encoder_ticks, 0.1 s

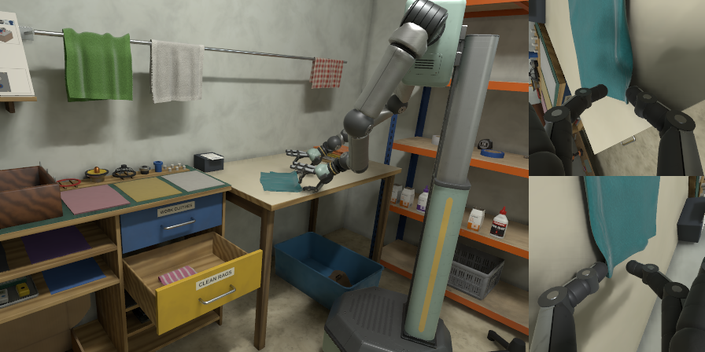R joints 8 36 -42 71 -5 -3 38, 571 -247 797, 71 34 -62, 57 25 79, 20, tips 0 -20 145, 23 98 133, 0 18 147, -23 102 129. L joints 26 9 -109 67 53 -54 71, 460 -12 794, 79 -2 -61, -61 -13 -78, 20, tips 0 19 145, 23 -103 129, 0 -18 147, -23 -102 129. Torso joints 933. Base. Camera 54 1472 1286, 36 -89 -29, -92 -39 6
2137,2453,1567,2851,1991,2014,2475,20,0,-20,145,23,98,133,0,18,147,-23,102,129,2348,2147,806,2807,2652,1432,2856,20,0,19,145,23,-103,129,0,-18,147,-23,-102,129,933,0,0,2048

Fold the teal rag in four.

2123,2463,1570,2866,1996,2014,2476,24,0,-21,145,23,102,129,0,19,147,-23,102,129,2344,2142,797,2810,2669,1425,2845,23,0,20,145,23,-102,129,0,-19,147,-23,-103,129,933,0,0,2048
